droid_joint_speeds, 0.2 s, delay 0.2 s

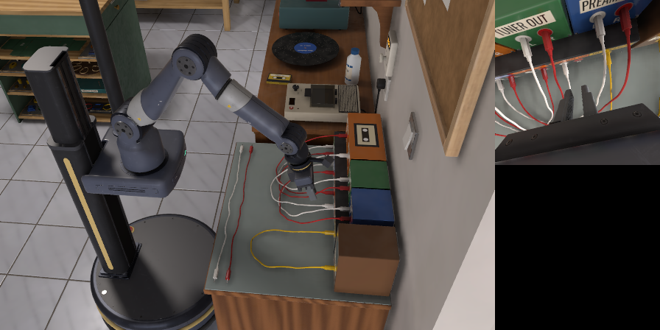R joints 15 48 74 8 41 -24, 632 -126 118, 30 2 -95, 6 -100 0, 18. Torso joints 476. Base. Camera 614 -1123 1154, -13 72 -68, 99 13 -5

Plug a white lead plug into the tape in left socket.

[-0.26, -0.39, 0.73, 0.37, -0.19, -1.05, 0.84, 0.000, 0.000, 0.000, 0.00]
